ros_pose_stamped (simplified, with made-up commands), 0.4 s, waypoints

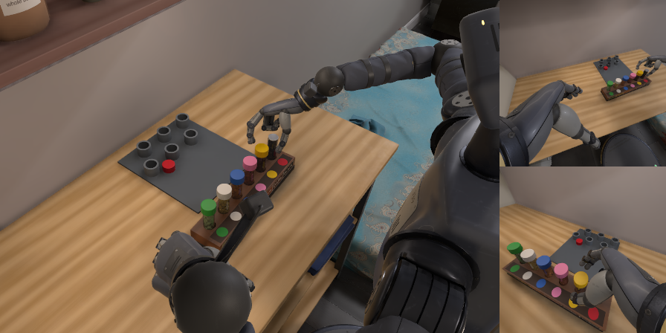R 492 -201 141, -4 53 -85, 100 8 1, 59, tips 15 10 124, 24 84 125, 7 84 125, -10 41 61, -22 40 56. L 334 285 363, -12 -50 -86, -99 10 8, 96, tips 15 12 123, 21 -106 124, 4 -106 125, -13 -107 122, -28 -104 102. Base. Camera 144 569 907, 32 -63 -71, -87 -50 5
right_pose: {position: {x: 0.4925, y: -0.2007, z: 0.1412}, orientation: {x: -0.650, y: -0.708, z: -0.190, w: 0.201}}
right_gripper: {position: 0.0591}
right_thumb: {thumb_x: 0.0145, thumb_y: 0.0099, thumb_z: 0.1243}
right_index: {index_x: 0.0240, index_y: 0.0838, index_z: 0.1252}
right_middle: {middle_x: 0.0066, middle_y: 0.0841, middle_z: 0.1253}
right_ring: {ring_x: -0.0098, ring_y: 0.0408, ring_z: 0.0611}
right_little: {little_x: -0.0217, little_y: 0.0399, little_z: 0.0559}
left_pose: {position: {x: 0.3342, y: 0.2854, z: 0.3629}, orientation: {x: 0.653, y: -0.708, z: 0.148, w: 0.224}}
left_gripper: {position: 0.0960}
left_thumb: {thumb_x: 0.0150, thumb_y: 0.0120, thumb_z: 0.1231}
left_index: {index_x: 0.0211, index_y: -0.1057, index_z: 0.1242}
left_middle: {middle_x: 0.0040, middle_y: -0.1062, middle_z: 0.1253}
left_ring: {ring_x: -0.0126, ring_y: -0.1069, ring_z: 0.1215}
left_little: {little_x: -0.0282, little_y: -0.1044, little_z: 0.1022}
base: {forward: 0.0000, left: 0.0000, turn_left: 0.000}

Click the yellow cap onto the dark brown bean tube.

right_pose: {position: {x: 0.4627, y: -0.1983, z: 0.1412}, orientation: {x: -0.650, y: -0.708, z: -0.190, w: 0.201}}
right_gripper: {position: 0.0598}
right_thumb: {thumb_x: 0.0146, thumb_y: 0.0094, thumb_z: 0.1243}
right_index: {index_x: 0.0240, index_y: 0.0841, index_z: 0.1252}
right_middle: {middle_x: 0.0065, middle_y: 0.0844, middle_z: 0.1253}
right_ring: {ring_x: -0.0098, ring_y: 0.0408, ring_z: 0.0642}
right_little: {little_x: -0.0215, little_y: 0.0397, little_z: 0.0585}
left_pose: {position: {x: 0.3336, y: 0.2856, z: 0.3630}, orientation: {x: 0.653, y: -0.708, z: 0.148, w: 0.224}}
base: {forward: 0.0001, left: 0.0000, turn_left: 0.000}
